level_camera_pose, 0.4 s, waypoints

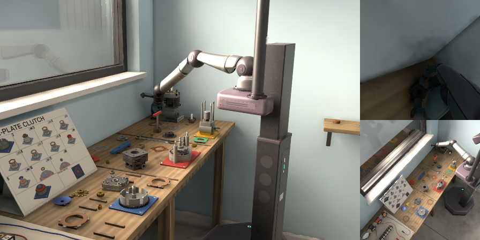R -164 610 2311, -4 100 0, -18 0 98, 17, tips 17 24 107, 22 67 108, 6 44 70, -10 40 62, -21 39 56. Base. Camera 618, 0 26 97, 100 -1 0
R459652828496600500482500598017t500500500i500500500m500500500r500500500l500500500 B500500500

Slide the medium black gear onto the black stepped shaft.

R459635828496600500481499598002t503523489i500478487m500500496r500500497l500501497
